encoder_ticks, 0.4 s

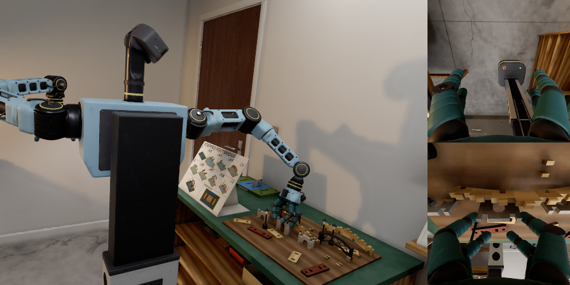R joints 131 78 90 77 50 64 -141, -112 -584 66, -2 35 -94, -100 -4 0, 64, tips 19 -40 131, 19 41 131, -19 22 129, -19 -21 129. L joints 106 53 -92 106 -77 98 -36, 450 208 309, 0 0 -100, 0 -100 0, 112, tips 19 66 131, 19 -66 131, -19 -66 131, -19 66 131. Torso joints 803. Base. Camera -912 268 567, 84 -51 -18, -51 -86 9
3541,2940,3074,2929,2617,2780,443,64,19,-40,131,19,41,131,-19,22,129,-19,-21,129,3257,2649,1003,3259,1167,3161,1643,112,19,66,131,19,-66,131,-19,-66,131,-19,66,131,803,0,0,2048

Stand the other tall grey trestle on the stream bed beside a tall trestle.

3530,2895,3031,2968,2640,2825,413,50,19,-32,131,19,29,130,-19,30,131,-19,-30,131,3256,2650,1003,3259,1167,3161,1642,112,19,66,131,19,-66,131,-19,-66,131,-19,66,131,803,0,0,2048
